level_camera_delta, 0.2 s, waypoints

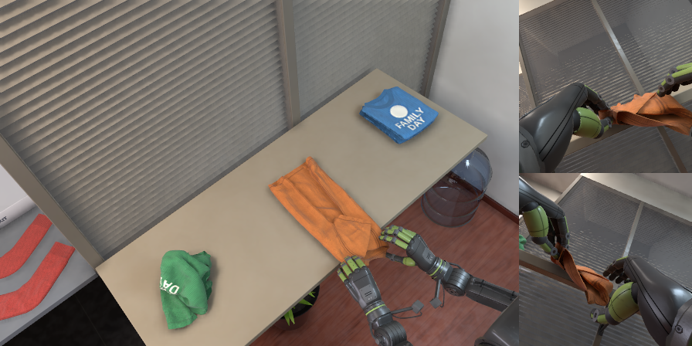R 230 1310 689, -83 29 48, -19 -95 25, 67, tips 15 6 124, 21 87 125, 4 88 125, -13 88 122, -28 90 109. L 125 1273 620, -26 48 84, 31 87 -39, 1, tips 16 -42 123, 21 -58 125, 3 -58 125, -12 -53 121, -28 -55 109. Base. Camera 1290, -9 79 60, 99 12 0

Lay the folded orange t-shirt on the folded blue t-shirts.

R492500508500500500498t500502500i500499500m500500500r500497500l500498500 L500500500500500500499t501492497i500507498m500503499r500500500l500500500 B500500500
